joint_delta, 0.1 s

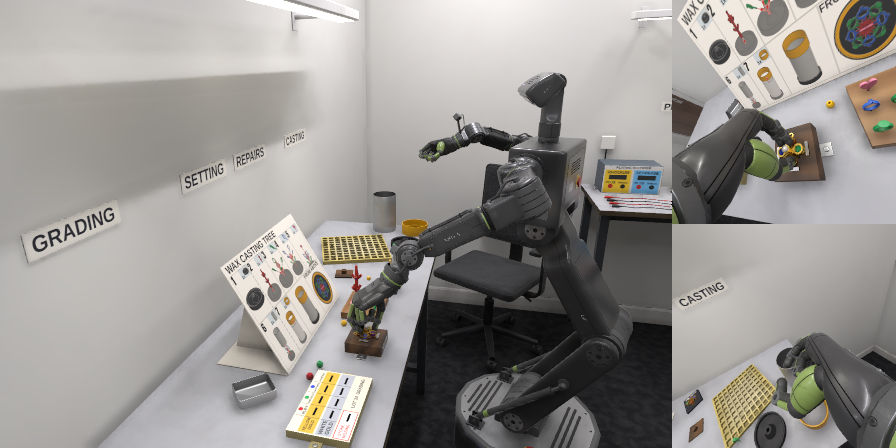R joints 79 56 -64 125 52 -60 114, 509 -96 320, 28 77 -57, 94 -35 -1, 8, tips 18 30 106, 18 64 107, 6 43 74, -10 40 66, -21 39 59. L joints 73 115 -103 87 87 -27 18, 227 724 58, -2 -1 -100, -76 -65 2, 19, tips 15 -32 125, 24 -62 126, 7 -69 127, -10 -41 64, -21 -39 58. Torso joints 453. Base. Camera -377 1607 697, 59 -74 -32, -79 -61 -3

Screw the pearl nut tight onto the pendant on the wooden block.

R502500501499502499499500i500500500m500500500r500500500l500500500 L484495518541305447798496t500500500i500500500m499507499r500500501l500500501 T499 B500500500
